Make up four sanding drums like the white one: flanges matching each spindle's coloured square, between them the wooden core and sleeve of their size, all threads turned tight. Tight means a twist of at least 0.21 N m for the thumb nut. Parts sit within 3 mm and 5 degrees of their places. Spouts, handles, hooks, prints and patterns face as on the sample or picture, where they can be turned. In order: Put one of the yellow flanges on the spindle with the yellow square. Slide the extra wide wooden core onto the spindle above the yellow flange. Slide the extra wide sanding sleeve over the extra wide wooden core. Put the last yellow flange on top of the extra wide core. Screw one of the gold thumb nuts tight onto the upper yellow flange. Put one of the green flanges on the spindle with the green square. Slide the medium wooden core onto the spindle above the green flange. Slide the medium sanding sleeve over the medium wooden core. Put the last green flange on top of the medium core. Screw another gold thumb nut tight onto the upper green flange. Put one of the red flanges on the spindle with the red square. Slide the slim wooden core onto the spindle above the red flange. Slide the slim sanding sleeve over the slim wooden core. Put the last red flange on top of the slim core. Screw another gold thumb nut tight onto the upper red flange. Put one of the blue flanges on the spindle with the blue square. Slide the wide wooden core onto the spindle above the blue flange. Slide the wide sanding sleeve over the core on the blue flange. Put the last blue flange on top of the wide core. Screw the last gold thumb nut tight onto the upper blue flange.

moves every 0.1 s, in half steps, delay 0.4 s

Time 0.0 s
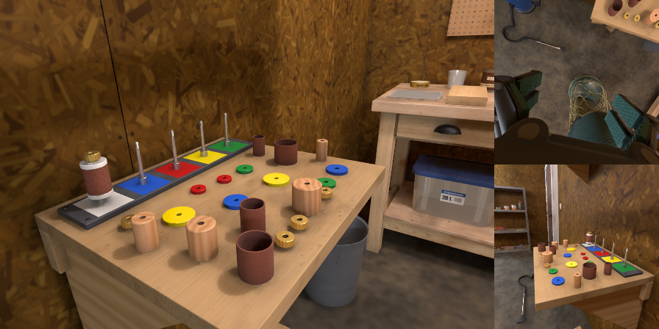C522 R547478267501600500558500581112e607429371

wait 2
R496502501500502502500
R490504502501504504500
R486506503500506508500
R480508504500508510500
R473510507501510514500
R467512508499510516500e503502507
R463512509498512521500e504504511
R456514513498514523500e506502511
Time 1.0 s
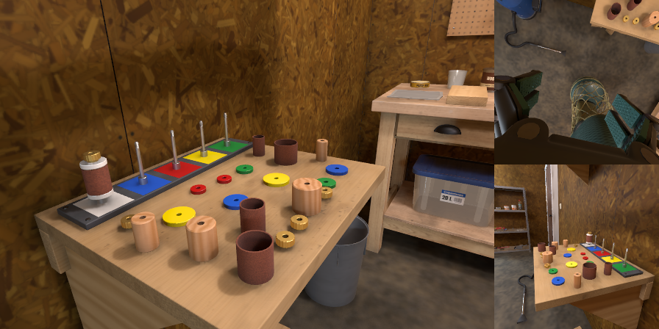C522 R545479268498600500561501580112e608429371

R452512514497516525500e508498511
R448510514496516529500e508496511
R444508517496516531500e511496512
R442508517494514534500
R442504515492514534500
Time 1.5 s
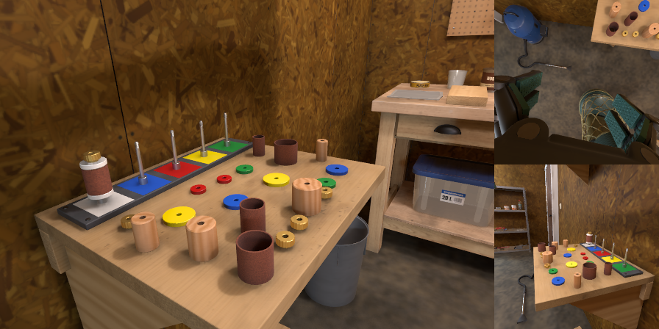C522 R534482271480598500569514571112e609429373

R442500515491512536500
R442496515489510539500
R446494515489506539500e516496517
R447492510487502539500e517494515
R454490505485498538500e518494517
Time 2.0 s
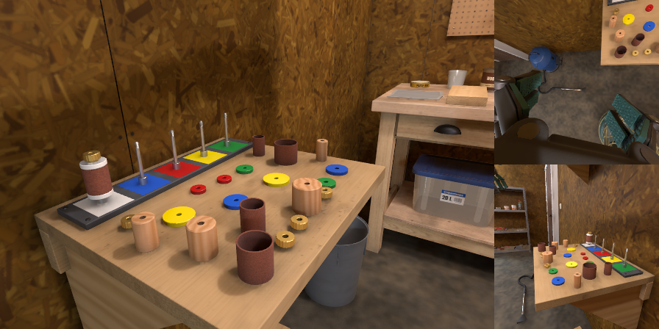C522 R519485275453588500571538560112e611428376

R460488502483496536500e518496519
R468488502482492534500e518498521
R476492501484488532500e519500525
R485498505483482528500e522502530
R493506516482480524500e530504537
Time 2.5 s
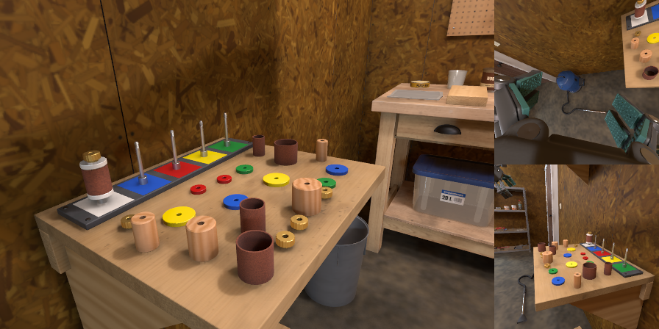C522 R506483277428569494557564552112e615427380

R500518533481476518500e538508548
R504526554482476512500e544512557
R511536577483476505500e553512565
R517542597486478501500e562512565
R524544611491480496500e569508562
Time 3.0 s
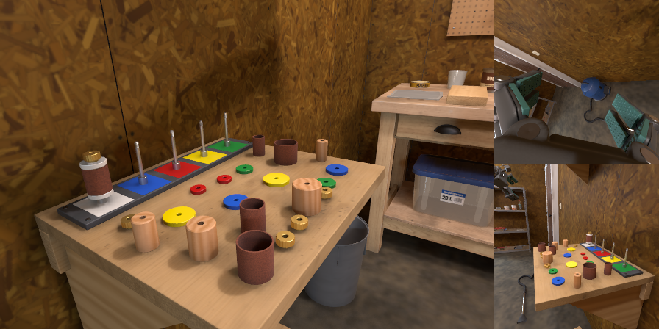C522 R500483280414543473529585544112e620427386

R528544621495480493500e574502555
R533540626500482490500
R539540627505484485500
R545538628509486484500e572482527
R552538628515488481500e569482521
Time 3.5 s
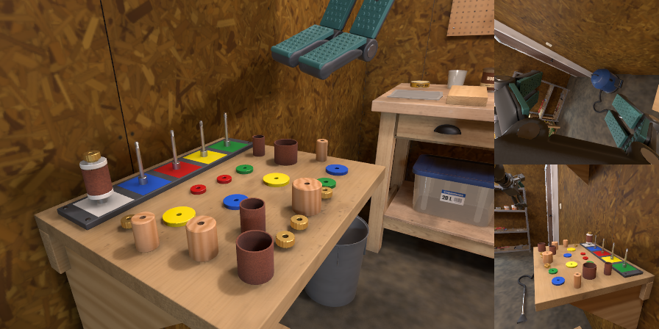C522 R503492300420536452519591538112e635431403

R556542632518492476500e566482516
R561542635519496474500e565480510
R568544638519498472500e563482508
R572546641520502468500e560484507
R579544642522504465500e556486505
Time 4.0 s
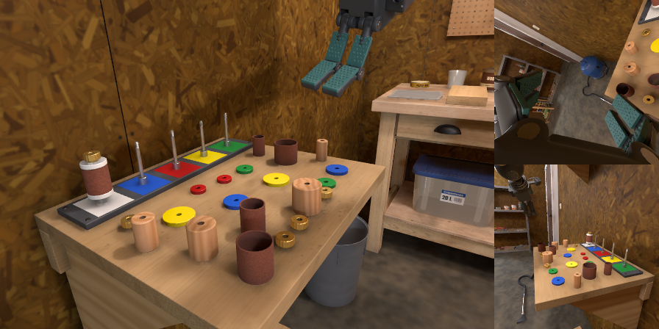C522 R516504338434550444525585546112e655429414

R585544642524508465500e556488505
R587540640522510467500e554490506
R589538633522512467500e549492503
R590534629522514467500e545494501
R589528623522516467500e543494502
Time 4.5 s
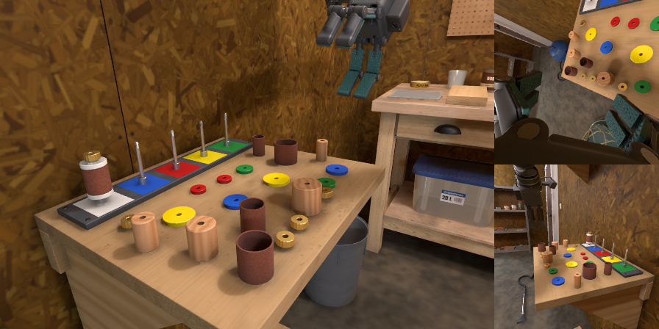C522 R534516372450572453544568558112e673427418

R588524615521516469500e537494501
R586520607519516472500e535496501
R582516596519516474500e531498500
R576512585518516476500e528498499
R568508574516514478500e524498499
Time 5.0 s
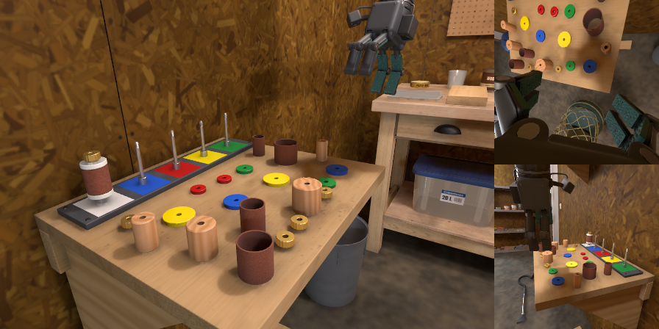C522 R561527411472593475569537562112e687427421

R559506564513512481500e518498500
R551502553511512486500e516498499
R541502543510510488500e512498498
R530500531508508490500e508498498
R520500520507504493500e504498499
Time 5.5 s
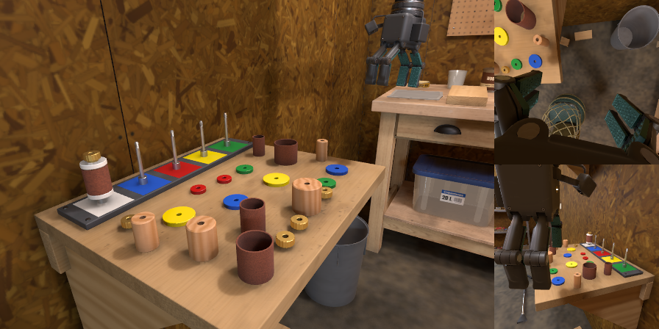C522 R581531434489599491582514555112e697428422

R513498512505502495500e502498498
R505498503
hold
R498498498
hold
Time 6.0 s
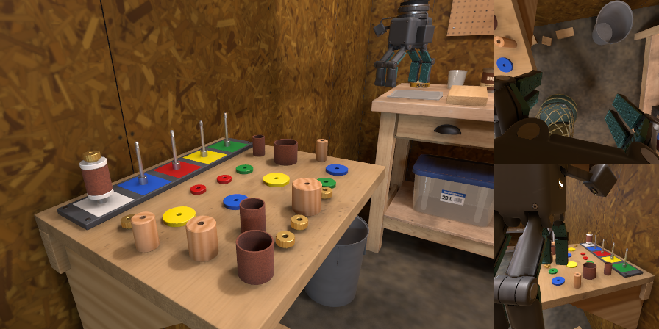C522 R592532445499600499587501549112e701428422

hold
hold
hold
R499498496
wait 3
B501500502
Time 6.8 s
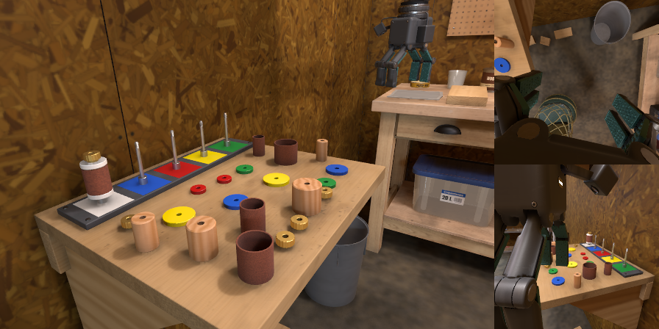C522 R592532446500600500587500549112e701428422

B504500512
B509500528
R491500498 B514501543
R489502498 B518501556
B521501564
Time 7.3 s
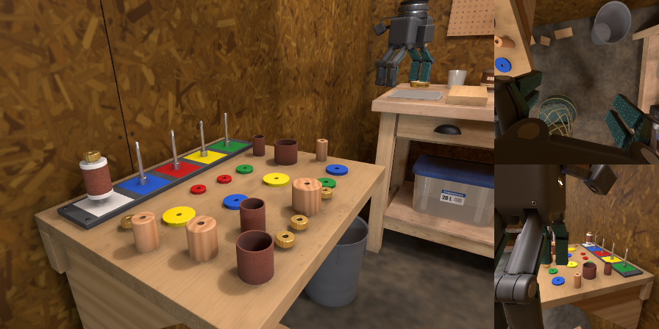C522 R592532445500600500587500549112e701428422

B522501569
R497498496 B522502570
B522502568
B520501559
R504498499 B517501548
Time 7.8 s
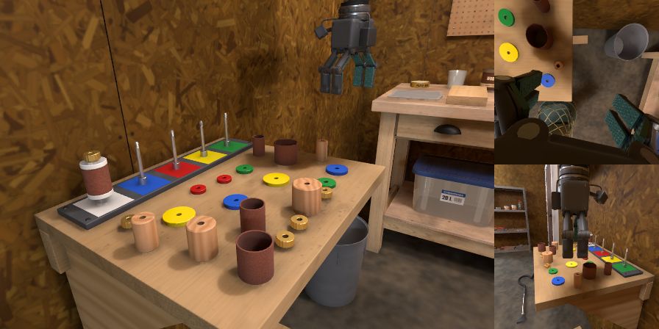C522 R549532429500600500576500565112e666428427

B512501535
R504498501 B506500519
R504498501
R507496503
hold
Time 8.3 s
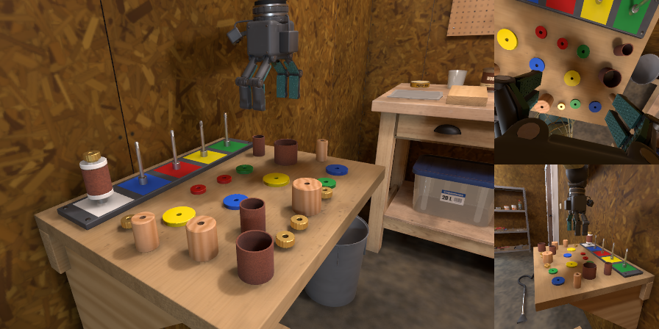C522 R507532402500600500560500580112e619427424

hold
hold
hold
hold
hold
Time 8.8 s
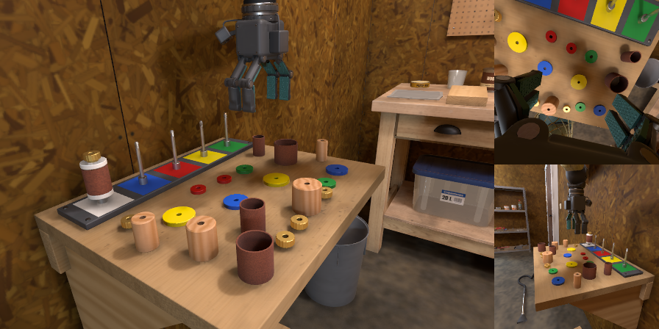C522 R504532399500600500559500581112e613427423

R498502500500500500460
R497510505500500500460
R492522512500500500460
R484542523500500500460
R478562535500500500475e469534510
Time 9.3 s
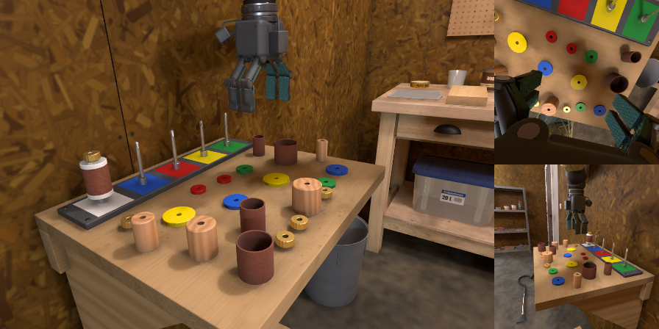C522 R504532399500600500559500581112e613428423

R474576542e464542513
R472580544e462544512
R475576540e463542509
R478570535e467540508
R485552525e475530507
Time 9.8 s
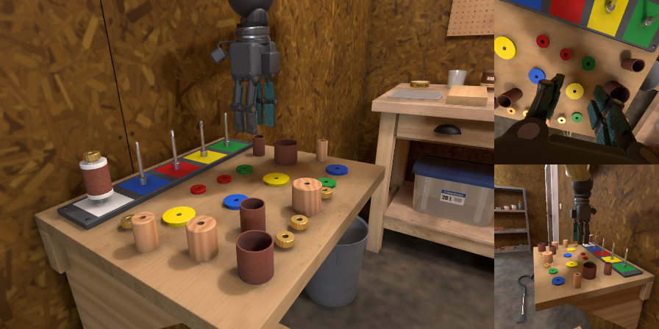C522 R500543405500600500559500581053e609432425

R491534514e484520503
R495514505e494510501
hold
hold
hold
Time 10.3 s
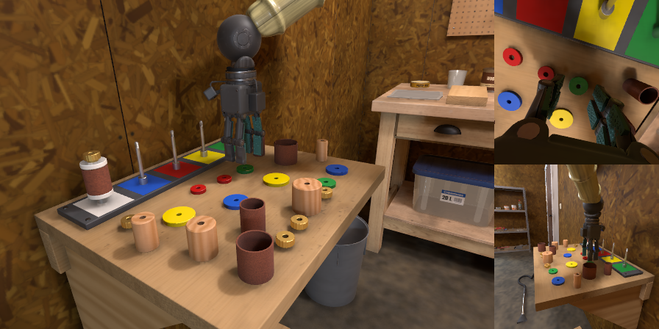C522 R494561415500600500559500581053e599443427

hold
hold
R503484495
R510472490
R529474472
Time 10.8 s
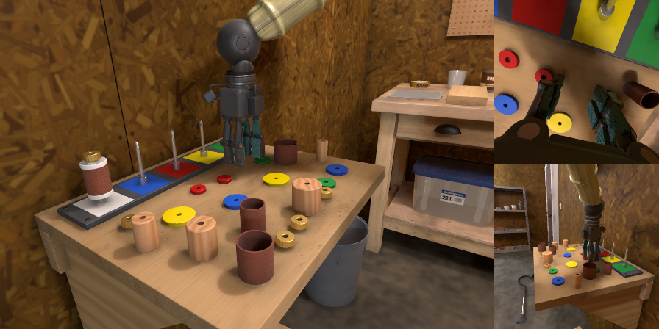C522 R494562415500600500559500581053e598444427

R550486452e533474502
R561504439e531476502
R561520439500500500516e522482500
R548524454500500498500e512490500
R531520470
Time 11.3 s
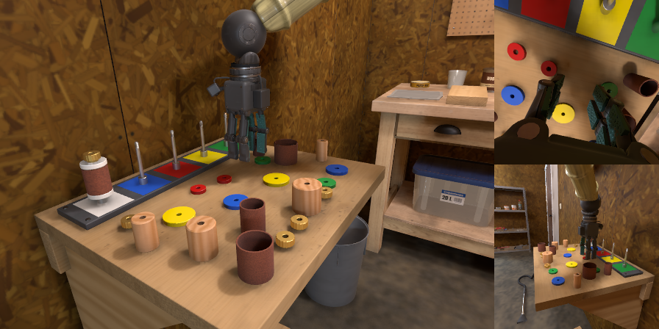C522 R497558412500600500559500581053e601441427

R513510485
hold
hold
hold
R500512500
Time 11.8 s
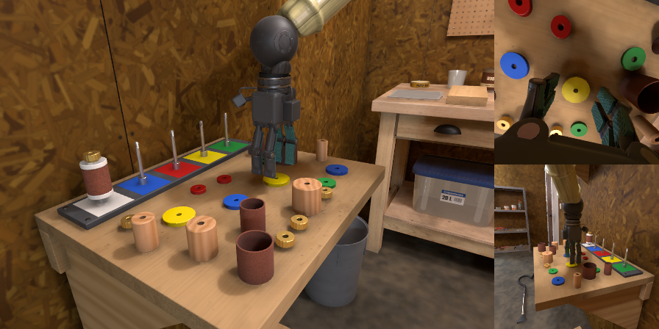C522 R510562399500600500559500581069e607436427

R500522500
R500526500
R500522500
R500512500
hold
hold
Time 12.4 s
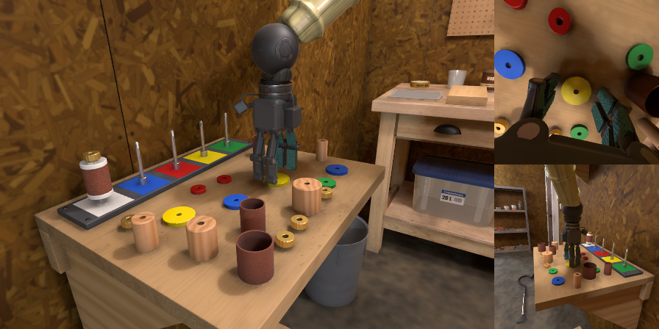C522 R511565399500600500559500581069e605437427

R502500498500500500477
hold
hold
R500498500
hold
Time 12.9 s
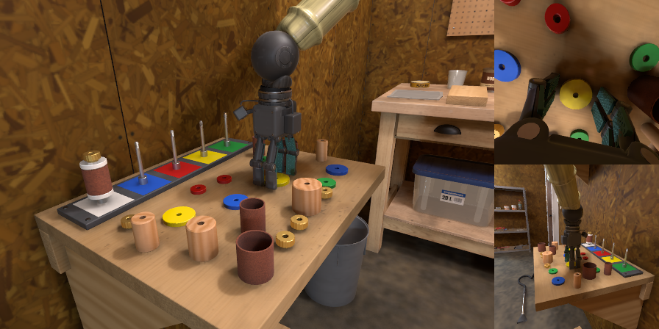C522 R511568399500600500559500581069e604438427

hold
R500500498500500500490
hold
hold
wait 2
R496484503e509500504
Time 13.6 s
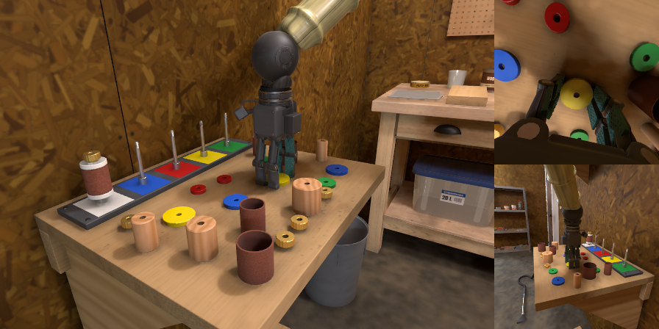C522 R511568399500600500559500581054e604438427

R491466508e513496504
R474448521e510494500
R456438535e502496498
R440434546e493500497
R433434556e482502493
R428440561e474506491
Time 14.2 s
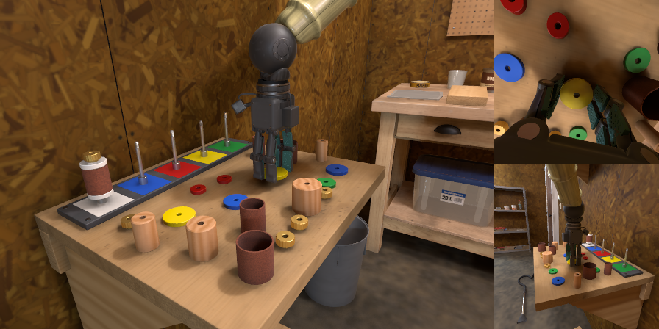C522 R509563401500600500559500581054e605438427

R426446561e465512488
R423452564e457516486
R423460564e450520483
R425470564e446526482
R428482559e443532481
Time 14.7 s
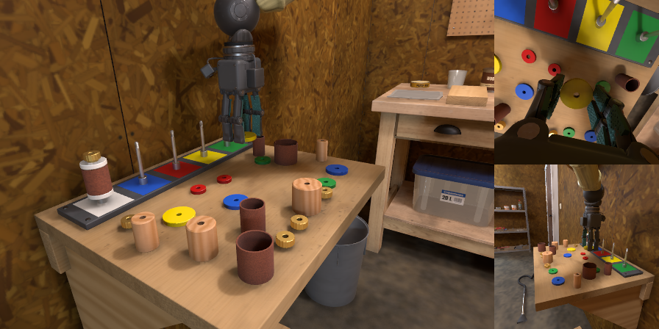C522 R492547415501600499559500581053e602438426

R446494545e454528485
R463502530
R484502513
R496500501
hold
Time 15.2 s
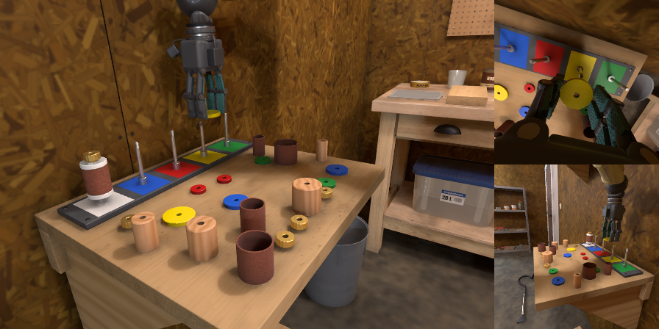C522 R472539432501600499559500581053e589445422

hold
R500510500
R498520500
R498526500
R498526500
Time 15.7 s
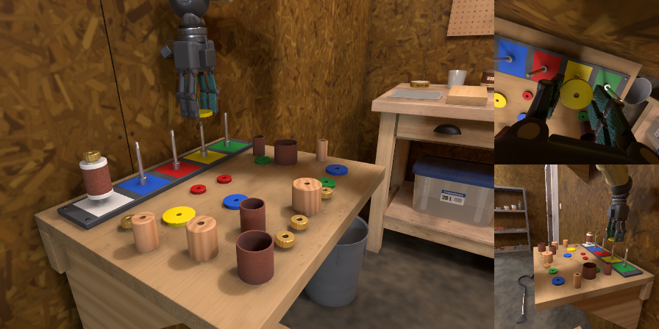C522 R469539434500600500559500581053e584448420

R500538498
R500552498e493524507
R500564498e489530508
R500568500e489530506
R500554500
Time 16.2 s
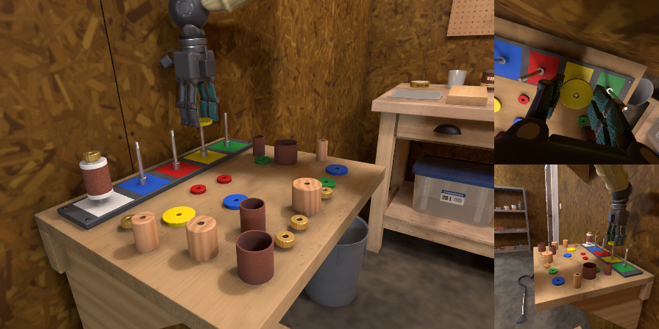C522 R468545435500600500559500581053e583450420

R500532500
R500512498
R500504500
hold
hold
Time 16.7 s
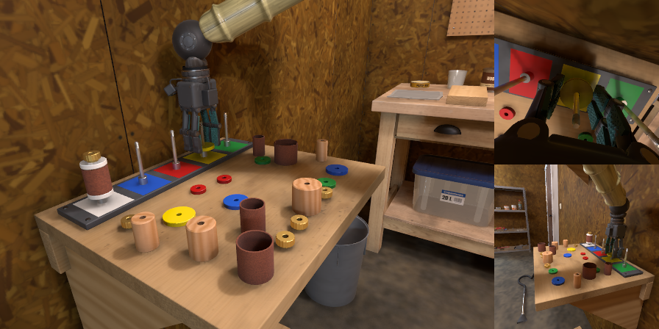C522 R468561434500600500559500581054e580457421

R500502500500500500512
hold
hold
hold
R503492493
R506480491
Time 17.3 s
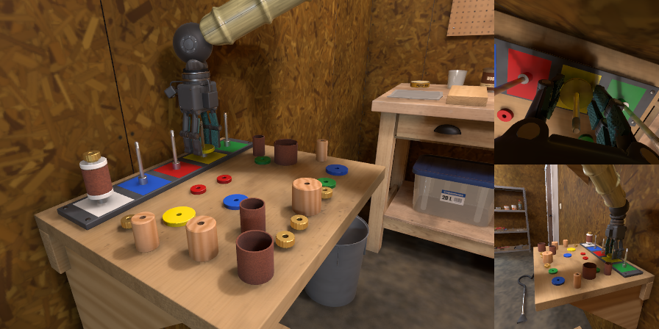C522 R468562434500600500559500581054e579457422

R520470476
R537466452
R554468430e549450509
R563472418e553448508
R567480416500500500497e550450505
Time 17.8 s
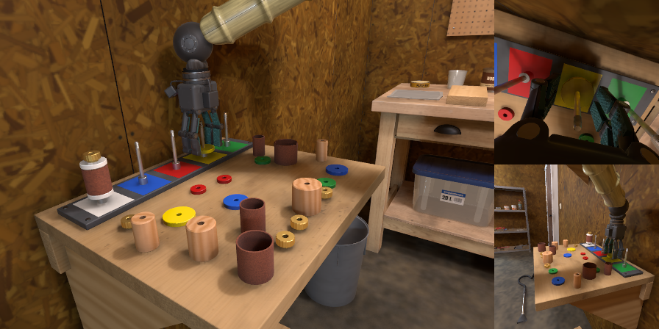C522 R469561434500600500559500581066e580456422

R569484413e547452499
R569486413e542458498
R569488413e538460495
R570492411e533460492
R570494411e528462488
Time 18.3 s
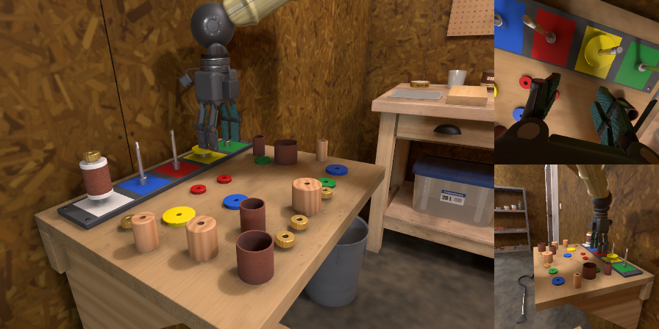C522 R483553416499600500559500581065e592443423

R570496411e526464487
R571500413e522468486
R567504416e515470483
R562506421e511472482
R552506433e505478483
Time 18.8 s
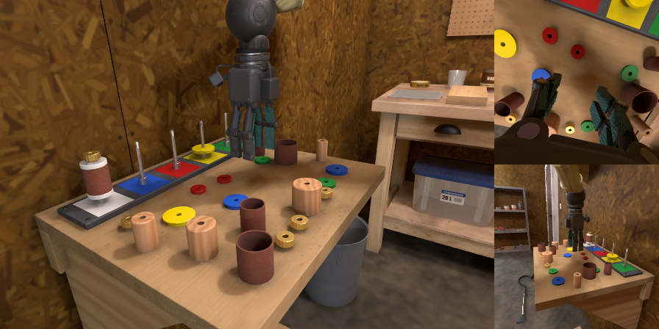C522 R501551394499600500559500581063e602431421

R535506452e502486487
R521506473
R508504490
R502500498
hold
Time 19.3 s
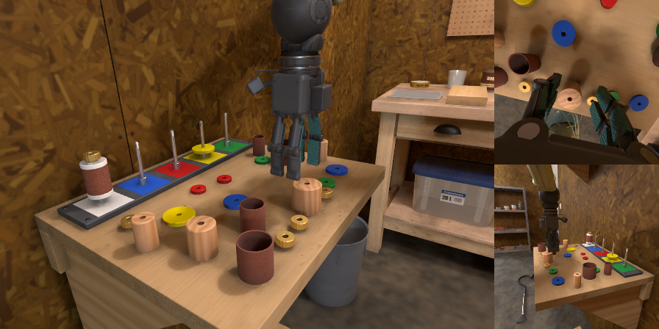C522 R518551373499600501559500581063e607423416

hold
R498510498
R498522498
R498534500
R500540500e476516501
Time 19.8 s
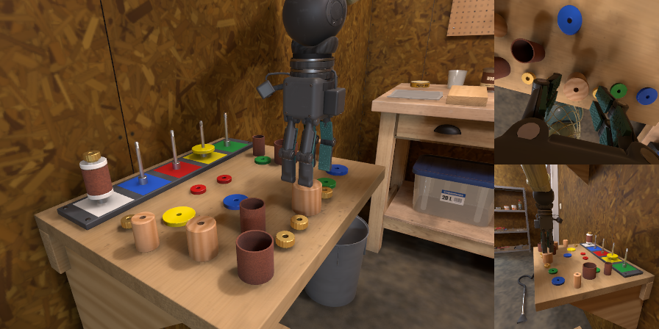C522 R521552369500600500559500581063e607422415

R500534500
R502524500
R500512498
hold
hold
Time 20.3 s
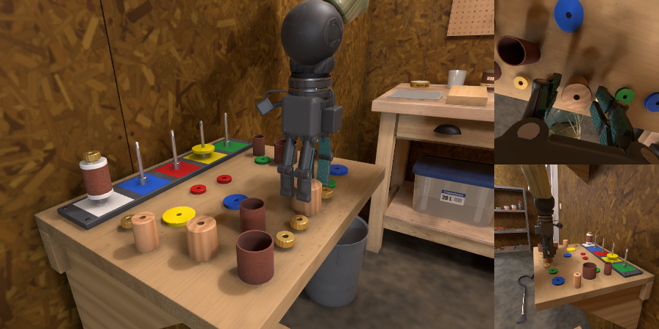C522 R521560369500600500559500581063e602424415

R500500500500500500478
hold
hold
hold
hold
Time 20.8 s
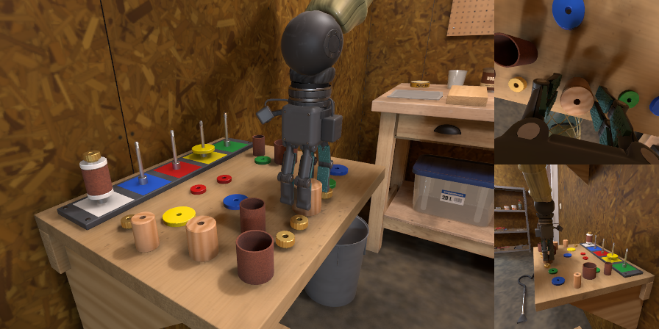C522 R521562369500600500559500581063e600425414

hold
R498486502500500500490
R494472509
R481456526e523500514
R466448543e524506520
R452444558e520510519
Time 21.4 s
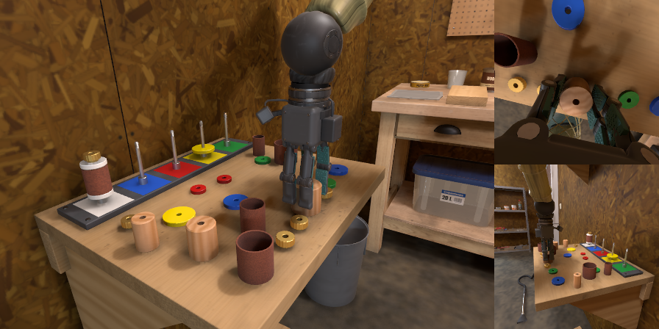C522 R521562369500600500559500581048e600425415

R446446566e513512516
R444450568e505512513
R442452570e498512511
R443458572e491514508
R441460575e487516505
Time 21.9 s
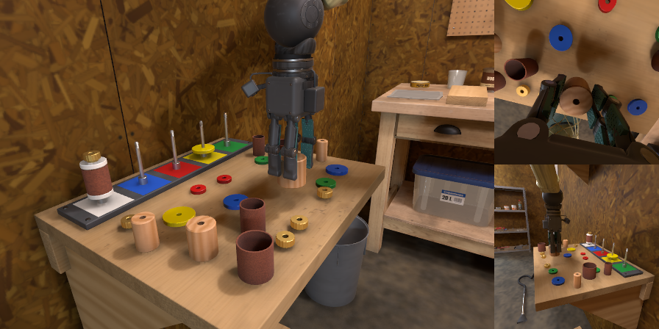C522 R514551378500600500559500581048e606425418

R439462575e480518502
R439466575e474520501
R439472575e469522500
R438476577e463524497
R436482580e456528494
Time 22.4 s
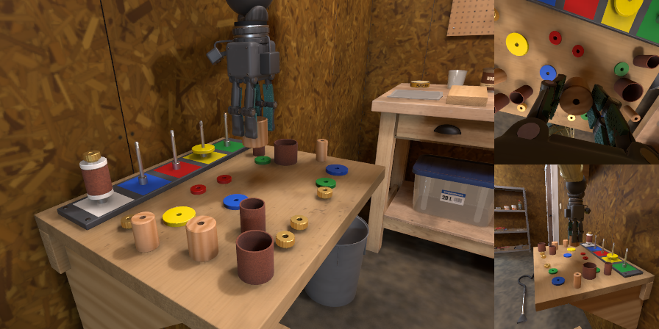C522 R498539398500600499559500581048e605430421

R436490580e452534493
R439500573e449538492
R446508566e451538491
R460510547e462532495
R475510529
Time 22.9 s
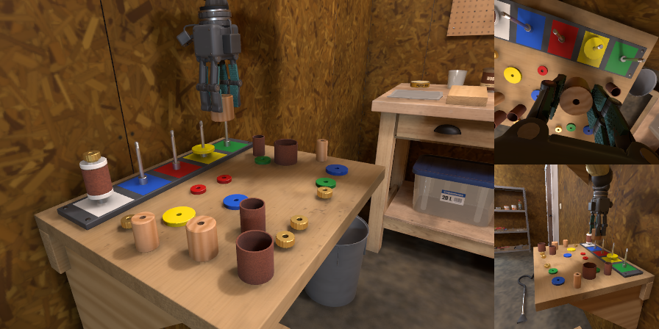C522 R483532417500600499559500581048e596436421

R490504512
R498500502
hold
hold
R500508498
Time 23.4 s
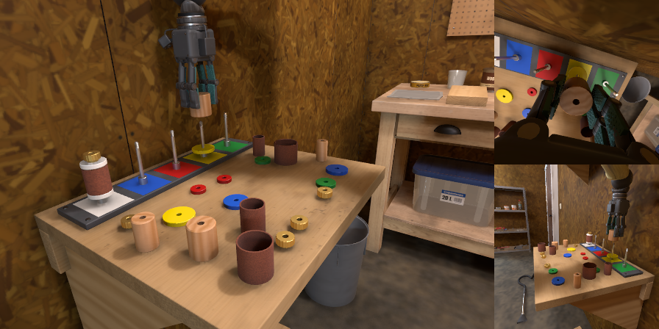C522 R469534434500600500559500581048e585446419

R500518498
R500522498
R500522500
R500532500
R500546498
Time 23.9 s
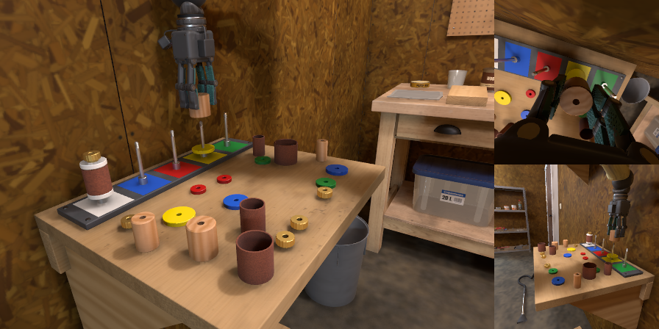C522 R468535435500600500559500581048e585446419

R500558498
R500560498e489528508
R500546498
R500530500
R500514500
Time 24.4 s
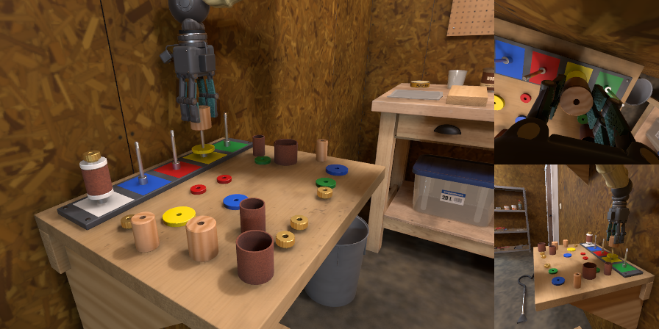C522 R468542435500600500559500581048e583449420

hold
hold
R500500500500500500511
hold
hold
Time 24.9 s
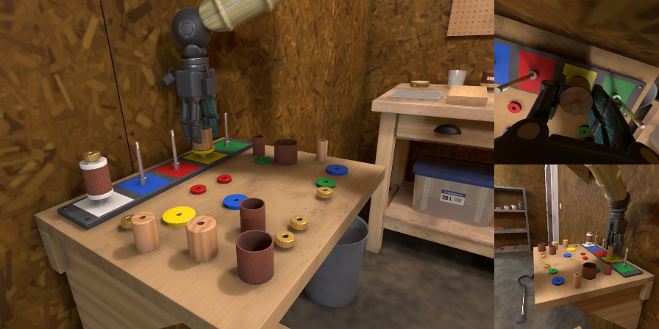C522 R468554435500600500559500581048e581454421

hold
R502490498
R502476498
R509458496
R525444493
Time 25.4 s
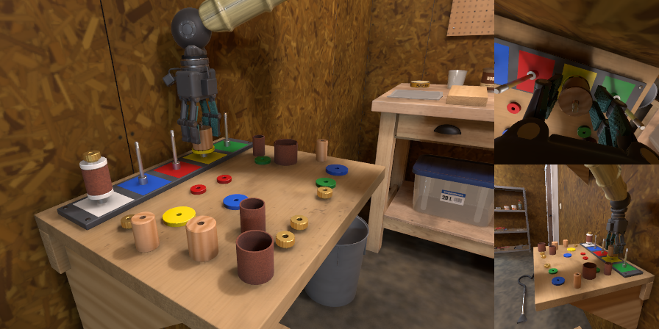C522 R468554435500600500559500581059e581454421

R553446490e557460519
R583462486e581458531
R601484484e595464536
R607502483e595474536
R607516483500500498509e593484537
